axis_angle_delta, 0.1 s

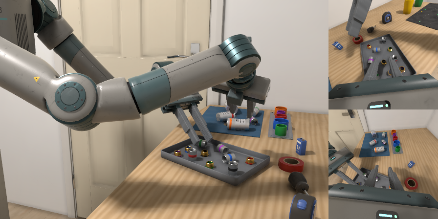R 799 11 140, 10 76 -64, 95 -26 -16, 36. L 693 8 52, 54 -55 -64, -72 -70 0, 36. Camera 750 -861 376, -18 95 -27, 98 19 0

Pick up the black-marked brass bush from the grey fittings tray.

right position: 0.0 0.0 0.0
left position: 0.5 -0.5 -1.6
